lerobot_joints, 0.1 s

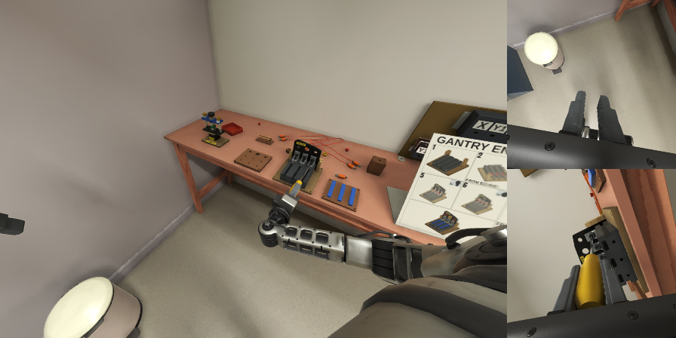R joints 16 32 -53 89 -54 -100 -152, 452 -358 70, 56 -83 0, 19 13 -97, 25. L joints 73 64 -47 131 -98 105 -120, 387 251 311, 38 -1 -93, 0 -100 1, 18. Torso joints 474. Base. Camera 117 -34 537, 70 -31 -64, -41 -91 0
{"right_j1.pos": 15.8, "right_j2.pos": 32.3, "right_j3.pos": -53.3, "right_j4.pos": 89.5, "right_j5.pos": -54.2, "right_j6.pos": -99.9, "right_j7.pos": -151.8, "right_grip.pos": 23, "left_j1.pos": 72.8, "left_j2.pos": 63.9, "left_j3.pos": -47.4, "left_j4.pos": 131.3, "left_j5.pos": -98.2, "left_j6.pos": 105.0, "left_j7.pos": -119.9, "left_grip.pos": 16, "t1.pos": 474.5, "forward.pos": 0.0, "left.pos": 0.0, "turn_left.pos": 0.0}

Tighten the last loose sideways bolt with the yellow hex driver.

{"right_j1.pos": 15.6, "right_j2.pos": 32.3, "right_j3.pos": -53.4, "right_j4.pos": 89.9, "right_j5.pos": -54.6, "right_j6.pos": -100.2, "right_j7.pos": -151.7, "right_grip.pos": 14, "left_j1.pos": 72.8, "left_j2.pos": 64.0, "left_j3.pos": -47.4, "left_j4.pos": 131.4, "left_j5.pos": -98.2, "left_j6.pos": 104.9, "left_j7.pos": -119.9, "left_grip.pos": 16, "t1.pos": 474.5, "forward.pos": 0.0, "left.pos": 0.0, "turn_left.pos": 0.0}
